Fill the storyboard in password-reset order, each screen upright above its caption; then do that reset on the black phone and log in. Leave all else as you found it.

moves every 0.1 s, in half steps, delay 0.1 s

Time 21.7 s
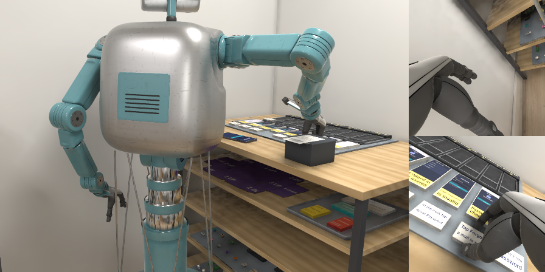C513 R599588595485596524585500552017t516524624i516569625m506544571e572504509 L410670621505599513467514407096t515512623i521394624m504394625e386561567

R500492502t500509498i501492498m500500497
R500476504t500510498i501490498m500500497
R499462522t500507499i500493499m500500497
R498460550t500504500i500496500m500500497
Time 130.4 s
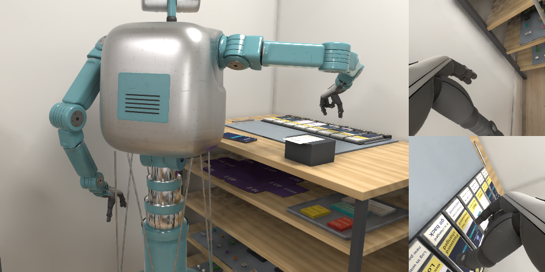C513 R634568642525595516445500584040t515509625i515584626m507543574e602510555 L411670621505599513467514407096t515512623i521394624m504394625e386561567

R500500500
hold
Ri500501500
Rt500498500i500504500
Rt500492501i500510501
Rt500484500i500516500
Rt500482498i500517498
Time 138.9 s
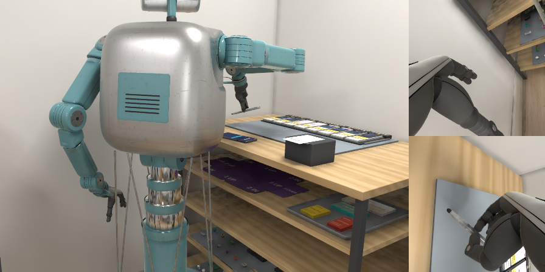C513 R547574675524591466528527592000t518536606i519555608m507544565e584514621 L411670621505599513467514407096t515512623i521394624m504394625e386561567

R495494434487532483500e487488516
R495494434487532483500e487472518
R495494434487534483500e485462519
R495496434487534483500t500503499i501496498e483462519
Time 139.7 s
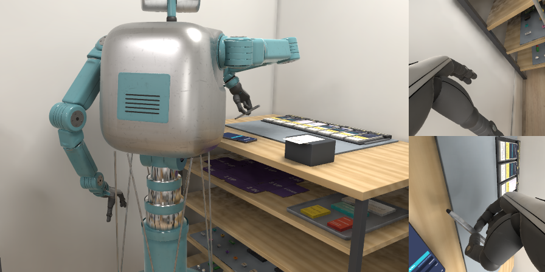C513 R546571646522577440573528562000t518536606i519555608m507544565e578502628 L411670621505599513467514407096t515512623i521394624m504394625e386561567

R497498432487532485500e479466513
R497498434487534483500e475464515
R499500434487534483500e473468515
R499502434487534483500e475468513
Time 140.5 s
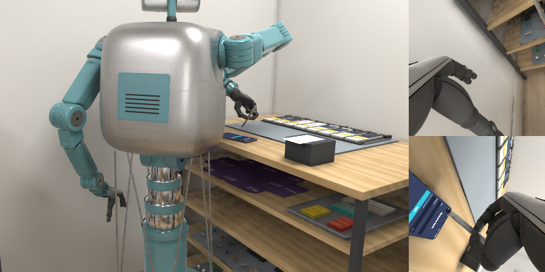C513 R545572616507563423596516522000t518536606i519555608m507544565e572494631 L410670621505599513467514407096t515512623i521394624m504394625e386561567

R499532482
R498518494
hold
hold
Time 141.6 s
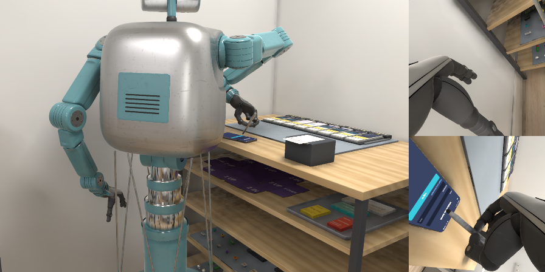C513 R544577613506562422597516520000t518536606i519555608m507544565e572497632 L411670621505599513467514407096t515512623i521394624m504394625e386561567

R502512500
R504522500
R504524500
R502520500
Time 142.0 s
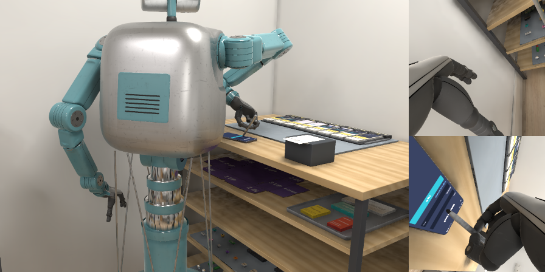C513 R545580613506562422597516520000t518536606i519555608m507544565e571500633 L411670621505599513467514407096t515512623i521394624m504394625e386561567

R500504500
R496490504
R471488523
R444494544
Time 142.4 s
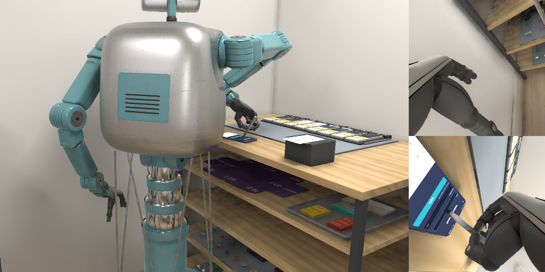C513 R543580615506562422597516520000t517536606i519555608m507544565e570500634 L411670621505599513467514407096t515512623i521394624m504394625e386561567

R430498555
R432500551t501503500
R457500532
hold
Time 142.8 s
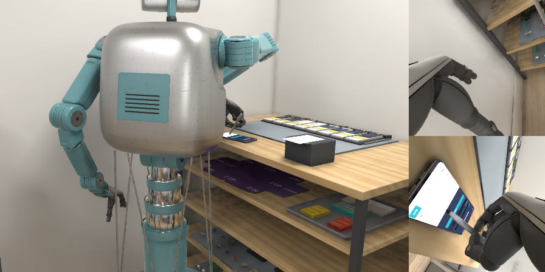C513 R530580624507562422597516521000t518536607i519555608m507544565e558502640 L410670621505599513467514407096t515512623i521394624m504394625e386561567

hold
hold
hold
R500510500
R500516498
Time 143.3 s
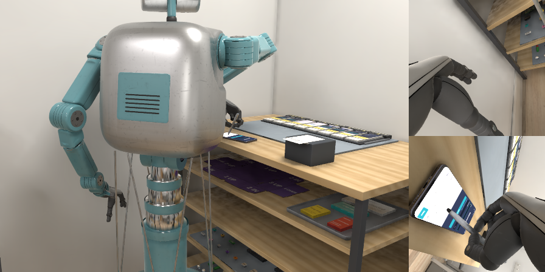C513 R530580625506562422597516521000t518536607i519555608m507544565e558503640 L411670621505599513467514407096t515512623i521394624m504394625e386561567

R500504498
R502488504
R515488529
R528496551
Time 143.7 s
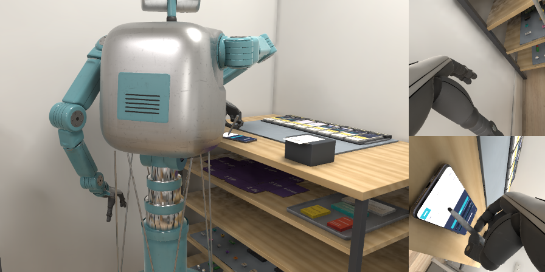C513 R530580625506562422597516521000t518536607i519555608m507544565e559502640 L411670621505599513467514407096t515512623i521394624m504394625e386561567

R524508541
R509514516
R500504502
R500490498
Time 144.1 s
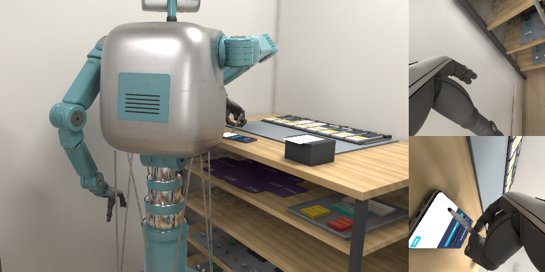C513 R534581632506562422597516520000t518536607i519555608m507544565e559503640 L411670621505599513467514407096t515512623i521394624m504394625e386561567

R504488490
R507496482
R505508486
R502514494
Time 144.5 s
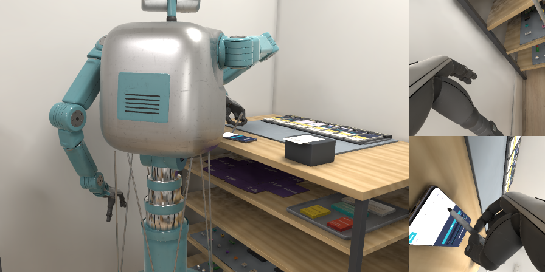C513 R535580630506562422597516521000t518536607i519555608m507544565e561502639 L411670621505599513467514407096t515512623i521394624m504394625e386561567

R500504500
R500490500e498486500
R496488496
R490496492
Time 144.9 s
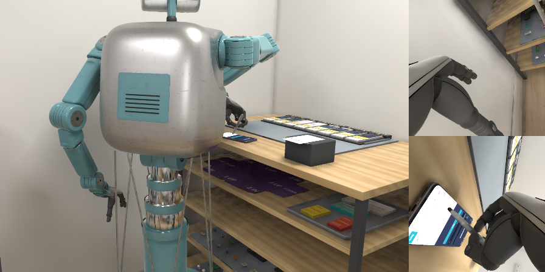C513 R535580629506562422597516521000t518536607i519555608m507544565e560501639 L411670621505599513467514407096t515512623i521394624m504394625e386561567

R492508494
R498514498
R500504500
R498490496
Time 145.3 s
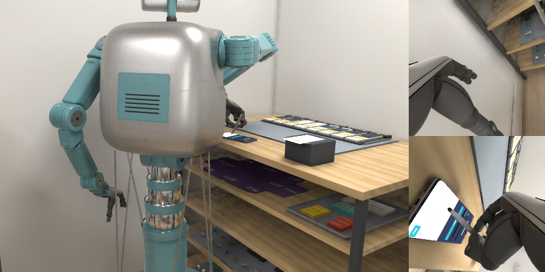C513 R534581628506562422597516520000t518536607i519555608m507544565e560502640 L411670621505599513467514407096t515512623i521394624m504394625e386561567

R497488484
R495496472
R497508476
R498514490
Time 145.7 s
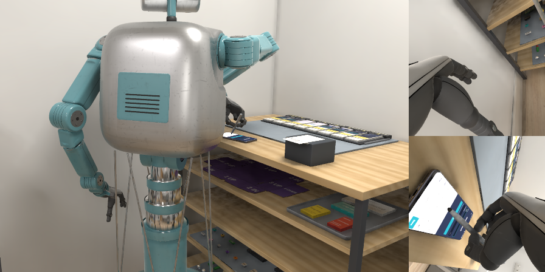C513 R533580624506562422597516521000t518536607i519555608m507544565e560502639 L411670621505599513467514407096t515512623i521394624m504394625e386561567

R500504498
R500490502
R504488506
R508496508
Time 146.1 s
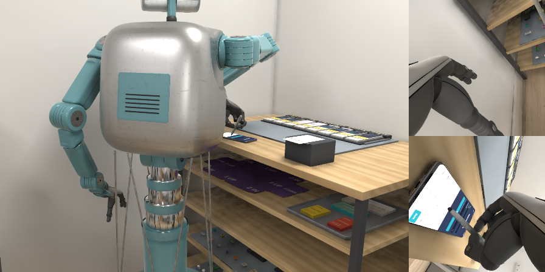C513 R533580624506562422597516521000t518536607i519555608m507544565e561501639 L411670621505599513467514407096t515512623i521394624m504394625e386561567

R508508506
R504514502
R500504500
R498490504
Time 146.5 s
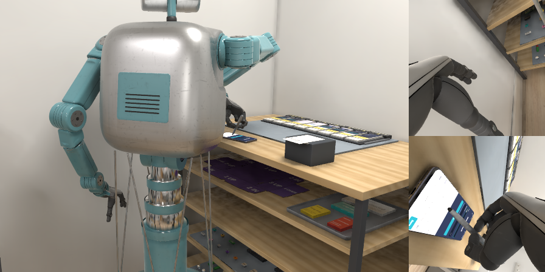C513 R534581625506562422597516520000t518536607i519555608m507544565e561502639 L411670621505599513467514407096t515512623i521394624m504394625e386561567

R491488520
R484494537
R480498547
R480502545
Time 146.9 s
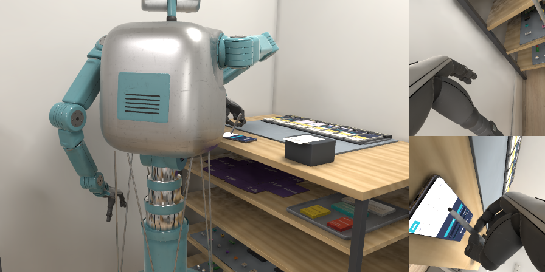C513 R532580630506562422597516520000t518536607i519555608m507544565e557502641 L411670621505599513467514407096t515512623i521394624m504394625e386561567

R487510527
R496514510
R500504500
R504490496
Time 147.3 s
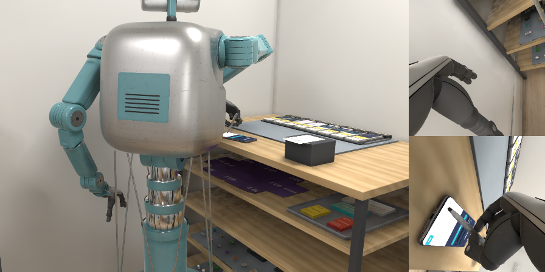C513 R530581635506562422597516520000t518535607i519555608m507544565e555504642 L411670621505599513467514407096t515512623i521394624m504394625e386561567

R519488479
R536496461
R529508469
R513514486
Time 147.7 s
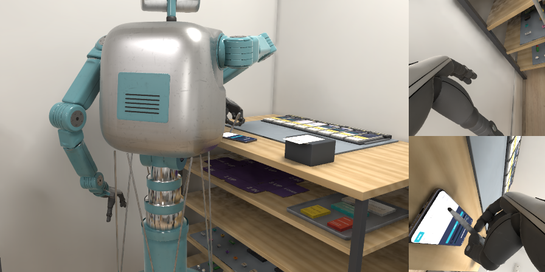C513 R535580630506562422597516521000t518536607i519555608m507544565e561502639 L411670621505599513467514407096t515512623i521394624m504394625e386561567

R500504498
R500490502
R500488500
R500494500
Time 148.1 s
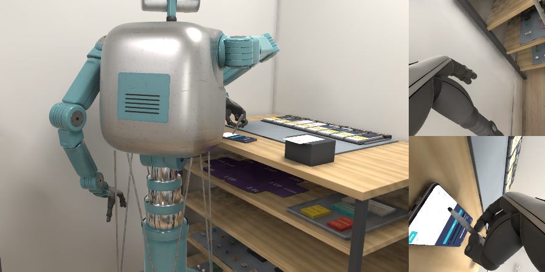C513 R535580629506562422597516521000t518536607i519555608m507544565e561502639 L411670621505599513467514407096t515512623i521394624m504394625e386561567

hold
R500500500
hold
hold
R482500511
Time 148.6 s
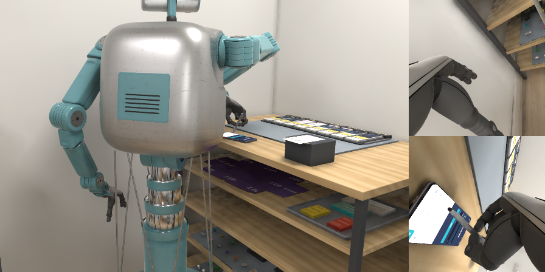C513 R535580629506562422597516521000t518536607i519555608m507544565e561502639 L411670621505599513467514407096t515512623i521394624m504394625e386561567

R467500521
R471508519
R490514508e484506507
R500504500
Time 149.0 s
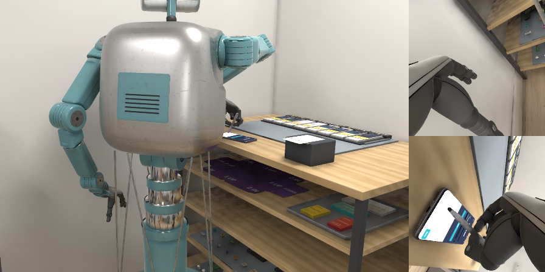C513 R530581632506562422597516521000t518536607i519555608m507544565e556504641 L410670621505599513467514407096t515512623i521394624m504394625e386561567

R504488500
R516488503
R530496505
R526508503
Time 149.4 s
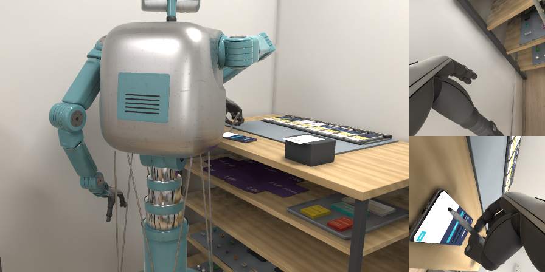C513 R534580633506562422597516520000t518536607i519555608m507544565e558502640 L410670621505599513467514407096t515512623i521394624m504394625e386561567

R510514500
R500504500
R496490498
R478488487
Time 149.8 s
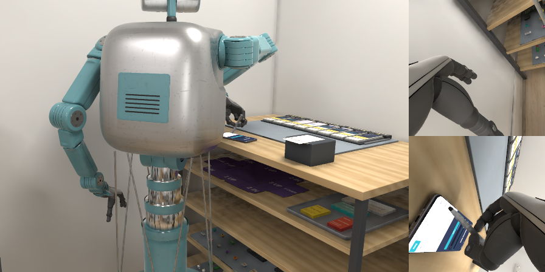C513 R535580633506562422597516521000t518536607i519555608m507544565e559502640 L411670621505599513467514407096t515512623i521394624m504394625e386561567

R459496474
R447500468
R451500470
R471508481
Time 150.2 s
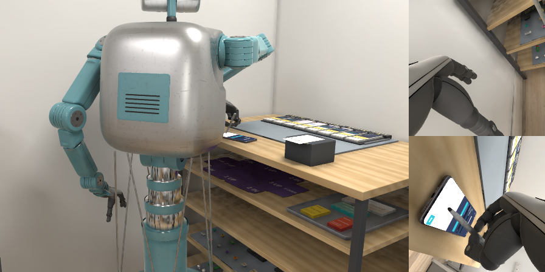C513 R525580627507562422597516521000t518536607i519555608m507544565e554503642 L410670621505599513467514407096t515512623i521394624m504394625e386561567

R488514492
R498504500
R502490498
R507488478
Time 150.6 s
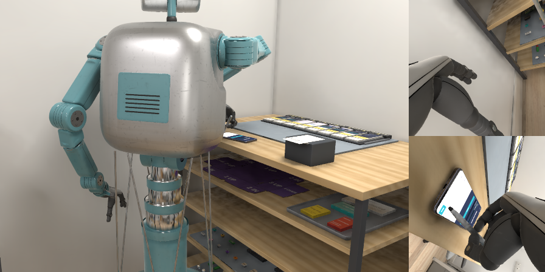C513 R524580626506562422597516521000t518536607i519555608m507544565e553504642 L411670621505599513467514407096t515512623i521394624m504394625e386561567

R510496462
R509508470
R504514488
R500504498
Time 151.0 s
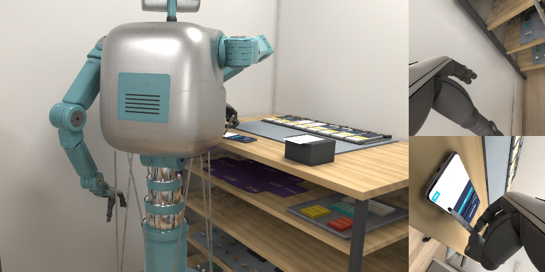C513 R526581621506562422597516521000t518536607i519555608m507544565e555504641 L411670621505599513467514407096t515512623i521394624m504394625e386561567

R498490502
R496488510
R493496518
R493508514
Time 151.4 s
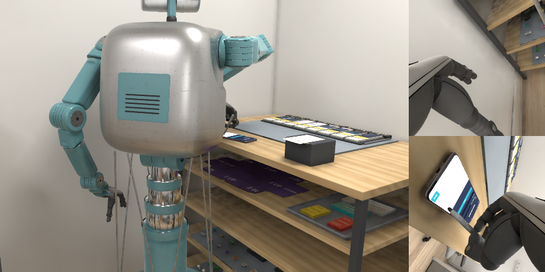C513 R525580622506562422597516520000t518536607i519555608m507544565e555504642 L411670621505599513467514407096t515512623i521394624m504394625e386561567

R498514506
R500504500
R504490502t500504498
R520488513
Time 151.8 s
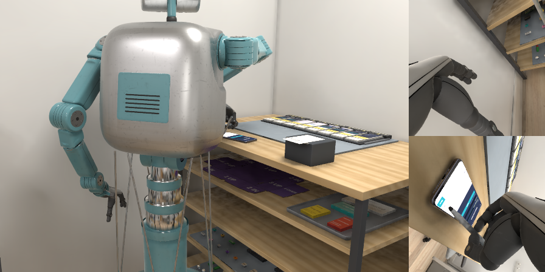C513 R525580623506562422597516521000t518536607i519555608m507544565e554504642 L411670621505599513467514407096t515512623i521394624m504394625e386561567

R539494524
R549498528
R547502528
R529510517
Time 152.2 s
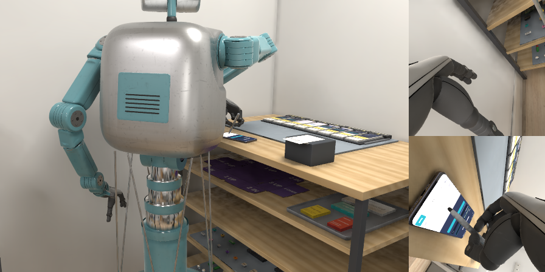C513 R533580628506562422597516520000t518536607i519555608m507544565e560502639 L411670621505599513467514407096t515512623i521394624m504394625e386561567

R510514506e496502502
R500504500
R496488500
R476488499
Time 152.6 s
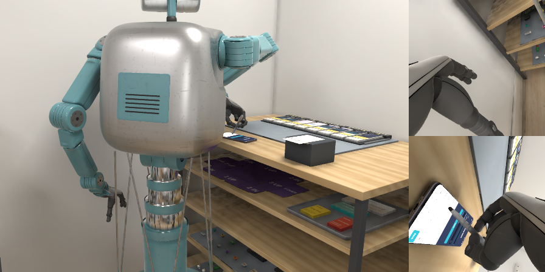C513 R534580629506562422597516520000t518536607i519555608m507544565e560501639 L410670621505599513467514407096t515512623i521394624m504394625e386561567

R456494498
R444500498
R446502496
R466510497
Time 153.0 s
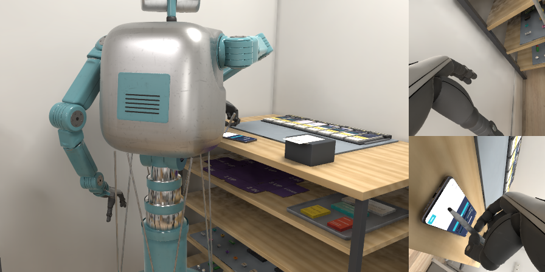C513 R524580629507562422597516521000t518536607i519555608m507544565e553503642 L410670621505599513467514407096t515512623i521394624m504394625e386561567

R488514500
R500504502
R502490500
R500488500
